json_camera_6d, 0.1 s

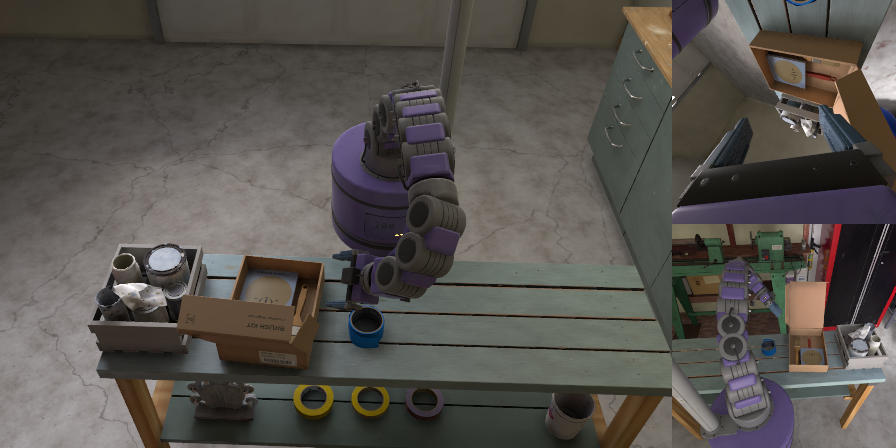R 2 123 1338, -58 10 81, -14 96 -22, 94. Base. Camera 1288, 0 -71 -70
{"arm": {"position": [0.002, 0.123, 1.338], "rotation": [0.805, 0.242, 0.542, -0.140, 0.965, -0.222], "gripper": 0.094}, "base": [0.000, 0.000, 0.000]}

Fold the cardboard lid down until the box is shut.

{"arm": {"position": [0.021, 0.141, 1.312], "rotation": [0.696, 0.256, 0.671, -0.139, 0.965, -0.224], "gripper": 0.094}, "base": [0.000, 0.000, 0.000]}
